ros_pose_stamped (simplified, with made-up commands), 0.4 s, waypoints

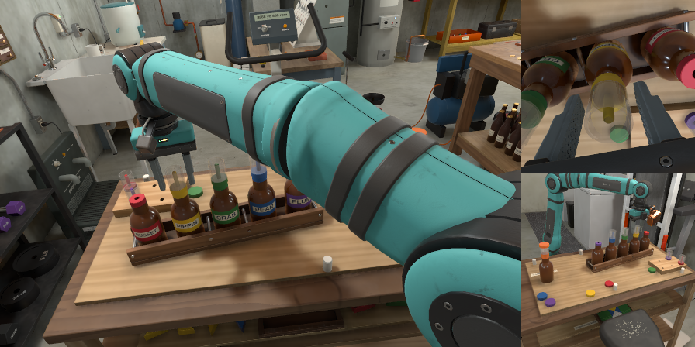R 472 489 182, 0 0 -100, -37 93 0, 48. Camera -32 202 553, 81 18 -56, 15 -98 -8
pose: {position: {x: 0.4723, y: 0.4886, z: 0.1823}, orientation: {x: 0.188, y: -0.982, z: 0.000, w: 0.000}}
gripper: {position: 0.0483}

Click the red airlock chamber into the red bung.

pose: {position: {x: 0.4752, y: 0.4928, z: 0.2336}, orientation: {x: 0.188, y: -0.982, z: 0.000, w: 0.000}}
